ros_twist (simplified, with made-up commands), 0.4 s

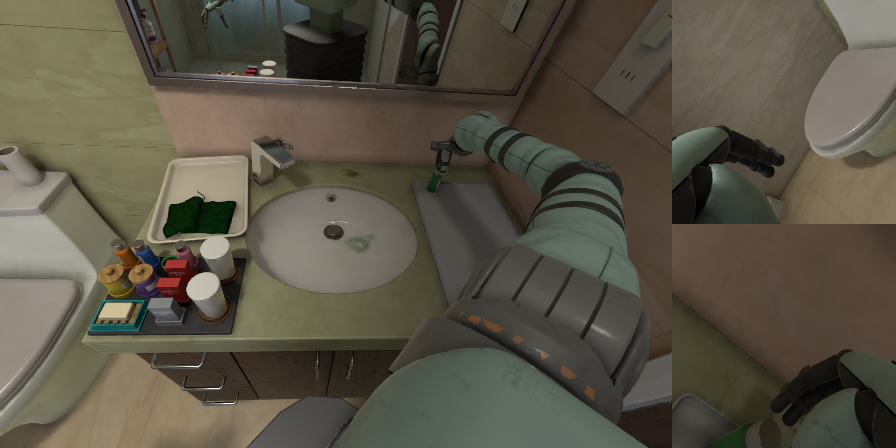R 328 -788 92, 0 0 -100, 58 -82 0, 33, tips 13 17 105, 18 62 105, 3 62 105. L 399 327 138, 0 0 -100, -87 -50 0, 81, tips 13 10 103, 18 -89 104, 3 -90 105. Base. Head -46 45. Camera 95 -60 601, 42 -51 -75, -72 -69 7

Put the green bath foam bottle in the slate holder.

right_twist: {linear: {x: -0.001, y: 0.001, z: -0.017}, angular: {x: 0.00, y: 0.00, z: 0.00}}
right_gripper: {position: 0.018}
right_thumb: {thumb_x: 0.000, thumb_y: 0.021, thumb_z: 0.000}
right_index: {index_x: 0.000, index_y: -0.023, index_z: 0.000}
right_middle: {middle_x: 0.000, middle_y: -0.017, middle_z: 0.001}
left_twist: {linear: {x: 0.000, y: 0.000, z: 0.000}, angular: {x: 0.00, y: 0.00, z: 0.00}}
left_gripper: {position: 0.081}
left_thumb: {thumb_x: 0.000, thumb_y: 0.000, thumb_z: 0.000}
left_index: {index_x: 0.000, index_y: 0.000, index_z: 0.000}
left_middle: {middle_x: 0.000, middle_y: 0.000, middle_z: 0.000}
cmd_vel: {linear: {x: 0.000, y: 0.000}, angular: {z: 0.000}}
head: {pan: 0.00, tilt: 0.00}
